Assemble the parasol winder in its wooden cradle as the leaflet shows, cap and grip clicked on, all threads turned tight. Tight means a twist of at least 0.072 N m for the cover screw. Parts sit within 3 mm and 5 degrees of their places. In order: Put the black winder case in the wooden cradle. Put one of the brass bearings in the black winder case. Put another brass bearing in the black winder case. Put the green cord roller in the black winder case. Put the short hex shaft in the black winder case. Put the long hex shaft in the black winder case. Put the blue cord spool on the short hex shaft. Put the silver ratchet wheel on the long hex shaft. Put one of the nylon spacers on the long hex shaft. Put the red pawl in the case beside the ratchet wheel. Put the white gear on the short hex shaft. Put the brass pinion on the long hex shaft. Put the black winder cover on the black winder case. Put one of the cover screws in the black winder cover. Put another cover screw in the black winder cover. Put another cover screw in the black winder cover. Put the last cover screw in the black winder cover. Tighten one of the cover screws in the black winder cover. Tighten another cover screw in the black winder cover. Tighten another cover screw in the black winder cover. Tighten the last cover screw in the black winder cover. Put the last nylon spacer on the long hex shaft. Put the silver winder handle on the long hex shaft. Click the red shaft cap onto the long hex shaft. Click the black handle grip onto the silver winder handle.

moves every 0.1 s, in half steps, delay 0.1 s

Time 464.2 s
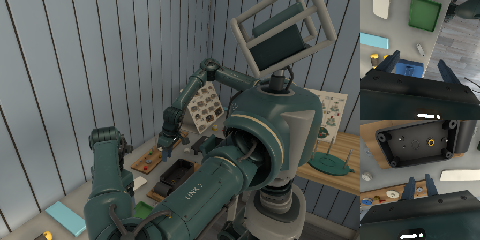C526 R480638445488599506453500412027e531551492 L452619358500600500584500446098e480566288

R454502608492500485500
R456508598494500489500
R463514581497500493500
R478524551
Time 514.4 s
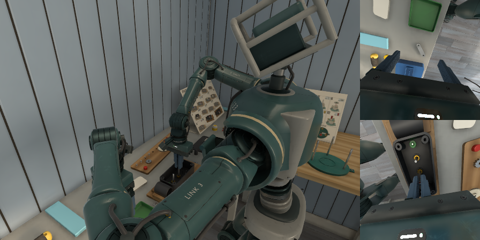C526 R495642433500600500415500553006e528547486 L452619358500600500584500446098e480566288

hold
hold
R500484500
R500456500
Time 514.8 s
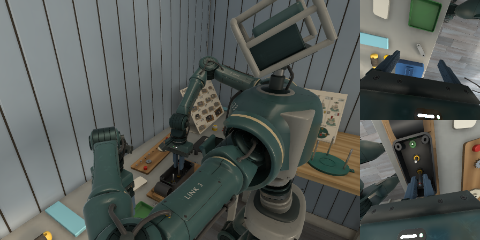C526 R495643433500600500415500553016e528547486 L452619358500600500584500446098e480566288

R499428506e526456512
R499408520e537450520
R498420548500500500540e549460536
R498460589500500500540e558486558
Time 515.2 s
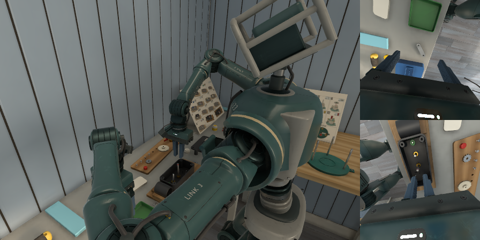C526 R495626436499600500415499553016e533539489 L452619358500600500584500446098e480566288

R497494617498500498540e560508566
R496504625500500498533
R494502625
R496500625
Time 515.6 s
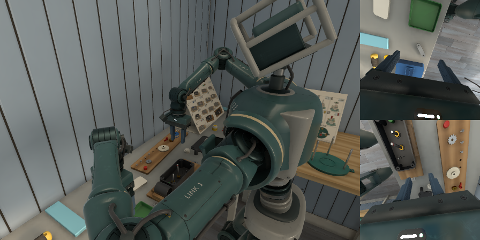C526 R494624460500600500415500553048e546539502 L452619358500600500584500446098e480566288

R496500625
R496502625
R494502623e542516527
R496500625e535518522
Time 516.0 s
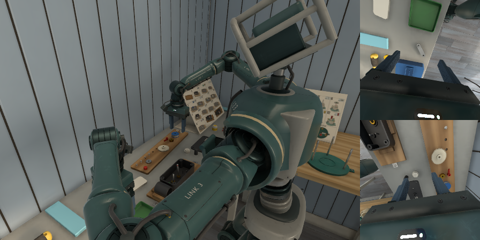C526 R493624487500600500415500553058e558543511 L452619358500600500584500446098e480566288

R496500625e526518516
R496502625e518520513
R495512619e507524509
R496530611
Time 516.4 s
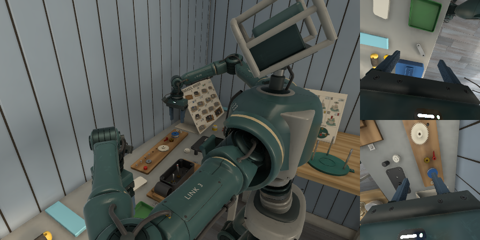C526 R493624514500600499415500553058e564547515 L452619358500600500584500446098e480566288

R498552589
R496572560
R497574534
R498558514
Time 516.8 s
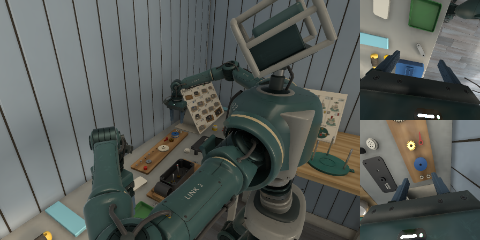C526 R492636531500600499415501553058e562556516 L452619358500600500584500446098e480566288

R500534502
R500514500
hold
hold
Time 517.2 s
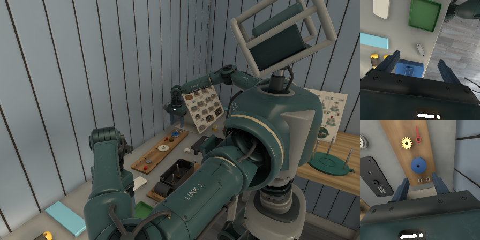C526 R492643532500600500415500553058e560561516 L452619358500600500584500446098e480566288

hold
R494518489
R487536480
R487544478
R490542484
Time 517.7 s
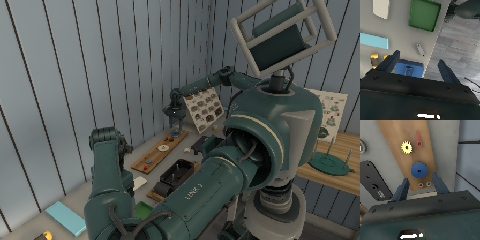C526 R491648530500600500415500553058e558563516 L452619358500600500584500446098e480566288

R495538491
R499532496
R498518500
hold
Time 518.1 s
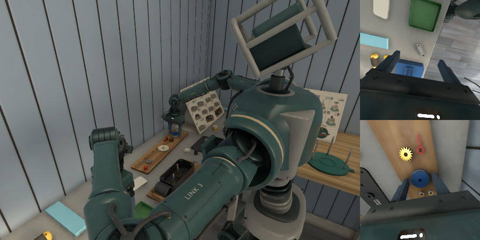C526 R490655528500600500415500553058e556567515 L452619358500600500584500446098e480566288

hold
R502500500500500500460
R500500500500500500460
R500500500500500500460
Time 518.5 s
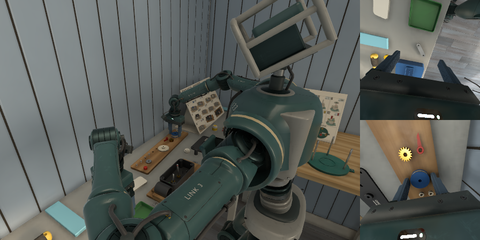C526 R490655528500600500415500553049e555568514 L452619358500600500584500446098e480566288

R500500500500500500460
R500500500500500500490
R500498500500500500490
R500498500500500500490
R500500500
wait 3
R500472498e506476501
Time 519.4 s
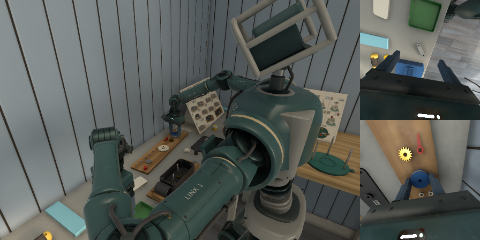C526 R490655528500600500415500553045e555568514 L452619358500600500584500446098e480566288

R501442496500498500500
R501416484500496500500
R499404467498494500500
R499406441500490500500
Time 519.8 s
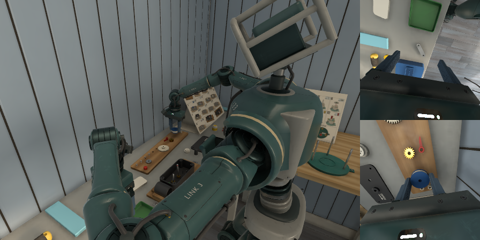C526 R490645526500600500415500552045e558561515 L452619358500600500584500446098e480566288

R499426417500486500500
R498454396500482500500e498458489
R500476387498480498500e486468486
R501492383498478498500e477478482
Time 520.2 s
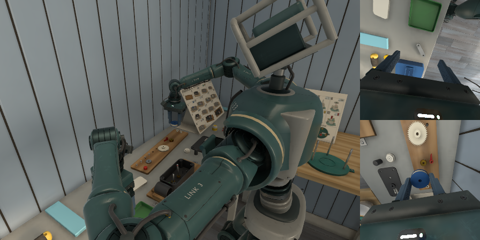C526 R489629510499600500410499543045e560550514 L452619358500600500584500446098e480566288

R499498380498478500500e469482479
R499500380498478500500
R501498381500480500500
R501500383500480500500
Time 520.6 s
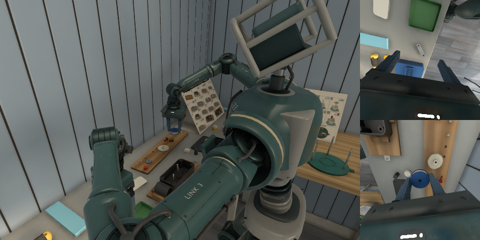C526 R489628484500600500404500528045e554546510 L452619358500600500584500446098e480566288

R499500380498478502500
R501500381498478500500
R501498381500478500500e444490446
R501500383500480500500e443490440
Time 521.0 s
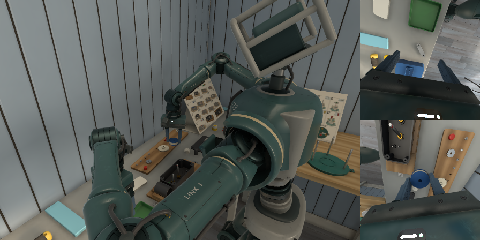C526 R489628459500600500401500513045e543544502 L452619358500600500584500446098e480566288

R501500383498480500500e443496436
R500500387498480500500e448500435
R500508397498482500500e454504436
R499534431498488500500e463520454
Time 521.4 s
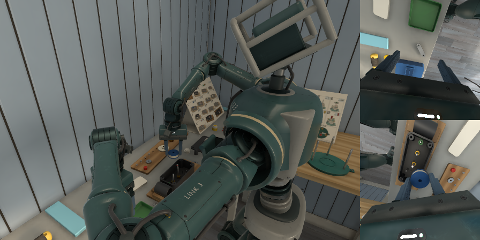C526 R489628434500600500400500497045e531543488 L452619358500600500584500446098e480566288

R501560470500494500500
R499560494500498502500
R500542500
R500522500
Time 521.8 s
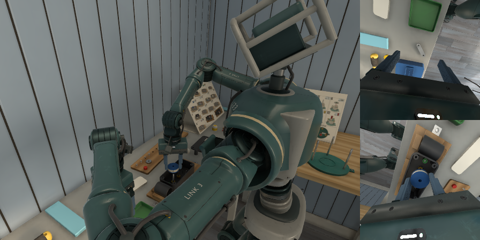C526 R489638424500600500400500491045e524548480 L452619358500600500584500446098e480566288

hold
hold
hold
R500502502
R500504502
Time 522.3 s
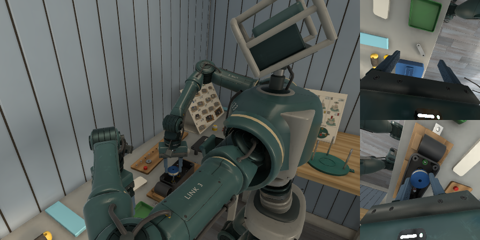C526 R489640424500600500400500491045e524550480 L452619358500600500584500446098e480566288

R500510500
R500516500
R500518500
R500512500
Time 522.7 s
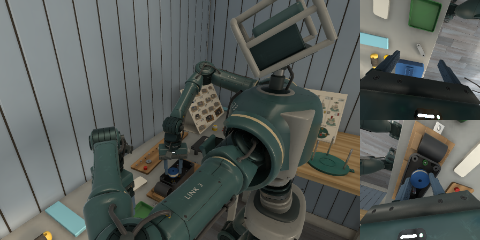C526 R489643424500600500400500491045e523551480 L452619358500600500584500446098e480566288

R500506500
hold
hold
hold
R500514500
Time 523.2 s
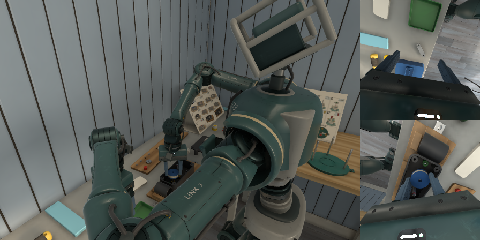C526 R489644424500600500400500491045e523552480 L452619358500600500584500446098e480566288

R500526500
R502530500
R502526500
R500522500
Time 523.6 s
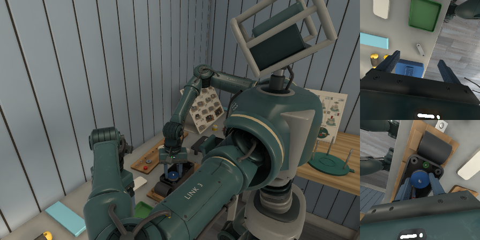C526 R489649424500600500400500491045e522555479 L452619358500600500584500446098e480566288

R500518500
hold
hold
R500502498500500500510
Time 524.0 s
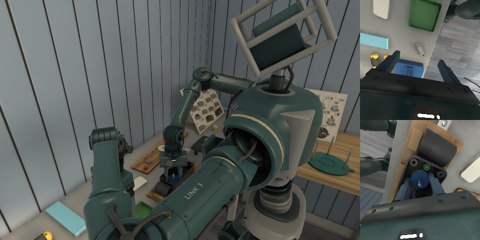C526 R489652425500600500400500491045e521557479 L452619358500600500584500446098e480566288

R500502498500500500506
hold
hold
R500496500
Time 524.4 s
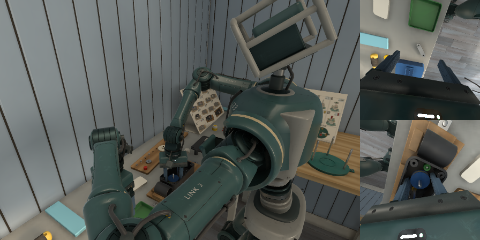C526 R489652424500600500400500491051e521557479 L452619358500600500584500446098e480566288

R500472502
R498442502
R498412500
R497396506500502500491
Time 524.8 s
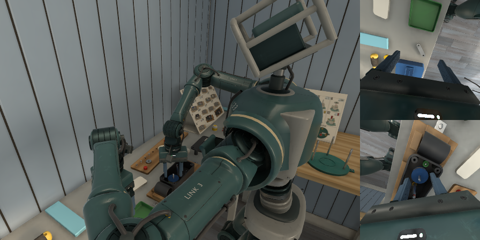C526 R489644424500600500400500491051e523554480 L452619358500600500584500446098e480566288

R481414529500512498500
R461442556500524498500e526470526
R442472582500534500500
R432492594500540500500
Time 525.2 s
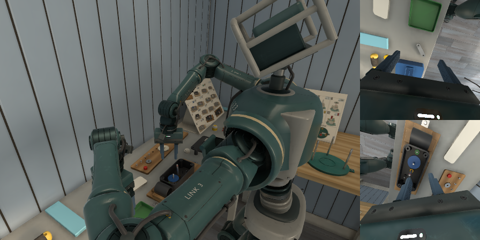C526 R484627432500600500400500503042e528544484 L452619358500600500584500446098e480566288

R431502600500542498500
R431504600500542500500
R434516595502540500500
R440534585502536500500
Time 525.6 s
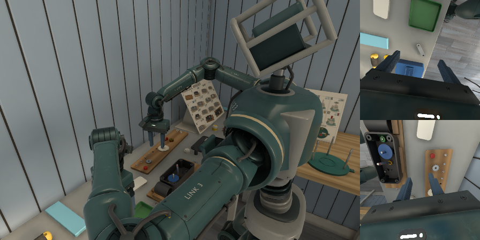C526 R469627454500600499406500534042e530548490 L452619358500600500584500446098e480566288

R456556562502526500500
R474572538500516502500
R487566518
R495546505502502502500
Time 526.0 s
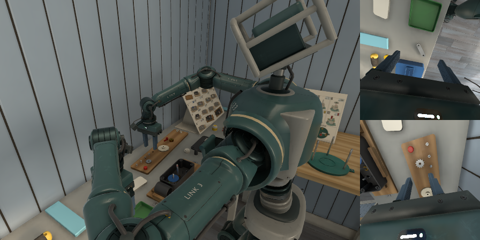C526 R461640466500600499413501550042e527558489 L452619358500600500584500446098e480566288

R498524500
hold
R500500500500500500500
hold
R498502498
R494516489
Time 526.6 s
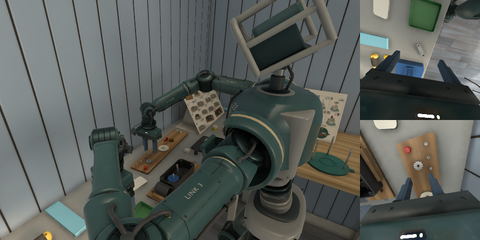C526 R460644466500600500413500550042e526562489 L452619358500600500584500446098e480566288

R489534480
R489544478
R491542482e486524475
R496538489
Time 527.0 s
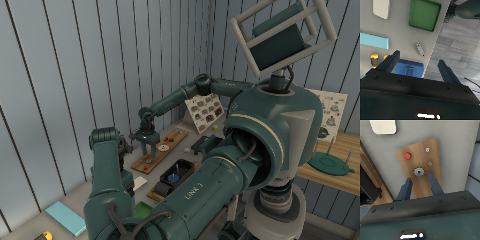C526 R458650463500600500413500550042e524567485 L452619358500600500584500446098e480566288

R498530498
R500518500
hold
hold
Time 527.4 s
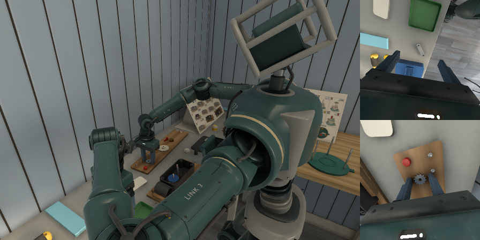C526 R458657462500600500413500550042e523570482 L452619358500600500584500446098e480566288

R500500500500500500460
R500500500500500500460
R500500500500500500463
hold
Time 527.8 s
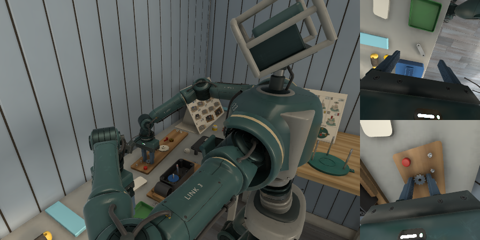C526 R458657462500600500413500550028e523570482 L452619358500600500584500446098e480566288

hold
hold
R500472500
R502440498
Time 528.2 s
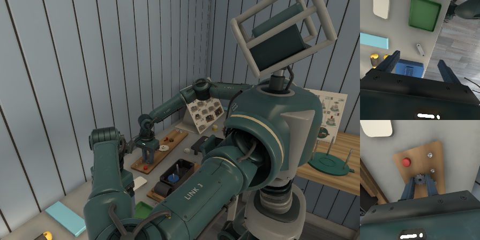C526 R458656462500600500413500550027e523570482 L452619358500600500584500446098e480566288

R509410495500502500500
R518396487500506498500
R535394473500512500500
R553406458500516500500
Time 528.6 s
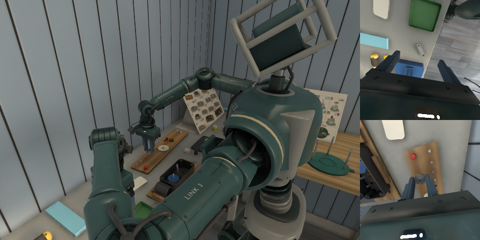C526 R460637460500600500415500553027e525559486 L452619358500600500584500446098e480566288

R572434445498522498500e529426511
R585460435498526498500
R595484428500528498500
R595496428500530498500
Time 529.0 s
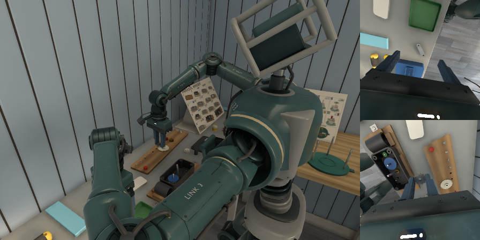C526 R477624447499600500425499566027e532543489 L452619358500600500584500446098e480566288

R586506433498528498500
R572514445498522500500
R546524465500514500500
R521530485
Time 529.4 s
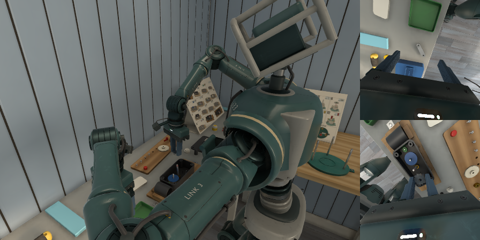C526 R494626434499600500438500579027e534535487 L452619358500600500584500446098e480566288

R505522495e491506492
Re497500495
hold
hold
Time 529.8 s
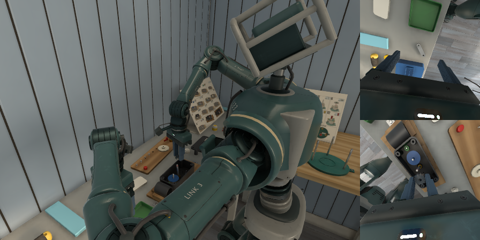C526 R495630433500600500439500580027e532536485 L452619358500600500584500446098e480566288

R497508495505498497500
R494516489511496494500
R494518487513494492500
R494516487511494494500
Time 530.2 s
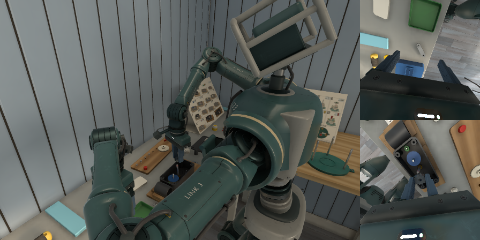C526 R494632432503600505438498578027e530537482 L452619358500600500584500446098e480566288

R496512489509496495500
R497510493509498495500
R498510498
R502512500
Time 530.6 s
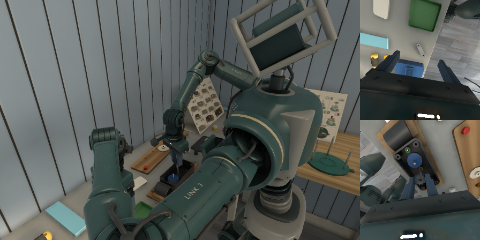C526 R493634430507599512436495576027e525539475 L452619358500600500584500446098e480566288

R502512502
R502510502
R500508500
R500508500
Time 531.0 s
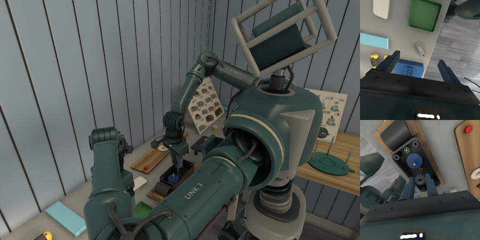C526 R493637430507599512436495576027e524540475 L452619358500600500584500446098e480566288

hold
hold
hold
R502504502498500502500
R503508507493502503500
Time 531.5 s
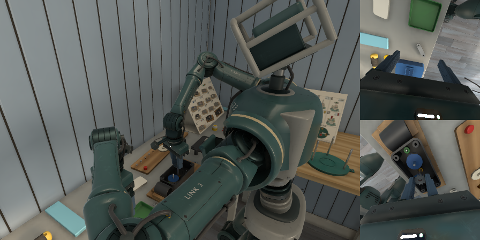C526 R493637430507599512436495576027e524541475 L452619358500600500584500446098e480566288

R505512509491504505500
R505514509489504506500
R505518509489504506500
R505520509489504506500
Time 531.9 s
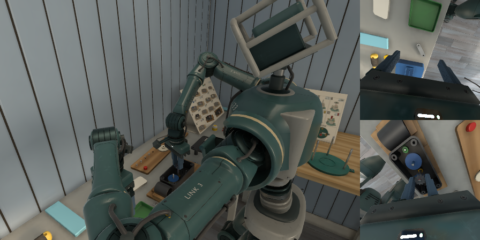C526 R494640432503600506437497578027e526542479 L452619358500600500584500446098e480566288

R505522507493504505500
R504526503495502503500
R500530500
R500532500e489514490
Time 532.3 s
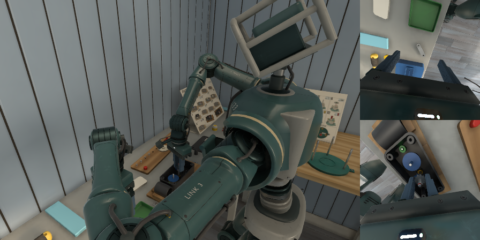C526 R495645433500600500439500580027e527544483 L452619358500600500584500446098e480566288

R500528500
R500522500
R500518500
R500512500
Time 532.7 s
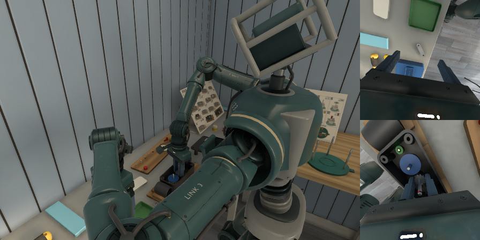C526 R495651433500600500439500580027e525547481 L452619358500600500584500446098e480566288

R498506500
hold
R500500500
hold
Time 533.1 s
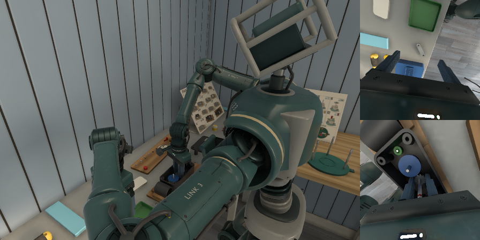C526 R495653433500600500439500580027e524548481 L452619358500600500584500446098e480566288

hold
R500504500
R500508500
hold
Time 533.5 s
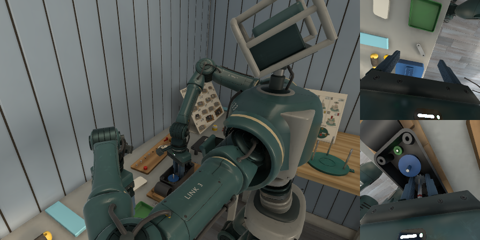C526 R495653433500600500439500580027e524549481 L452619358500600500584500446098e480566288

R500504500
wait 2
R500504500500500500510
R500504500500500500508
hold
